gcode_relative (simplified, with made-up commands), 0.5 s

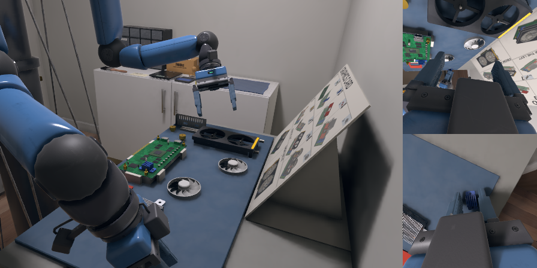R 598 -307 887, 40 29 -87, 58 -81 0, 33. L 496 186 986, 40 -51 -77, 91 32 26, 94. Base. Camera 738 -577 1253, -32 86 -41, 93 37 6

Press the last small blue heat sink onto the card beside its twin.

T1 G91 G1 X0.0 Y0.0 Z0.0 A0.0 B0.0 C0.0 S0.3
